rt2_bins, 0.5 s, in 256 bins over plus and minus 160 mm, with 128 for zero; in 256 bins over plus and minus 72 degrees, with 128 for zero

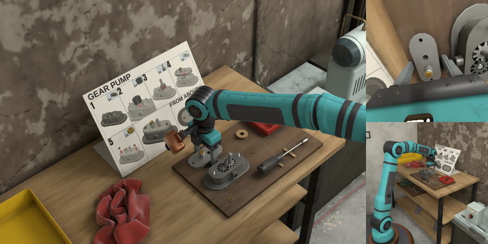R 799 -18 28, 0 0 -100, -95 33 0, 72. Camera 241 895 1190, 42 -60 -69, -85 -52 -7

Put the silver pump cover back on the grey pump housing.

0 129 128 139 128 128 128 163
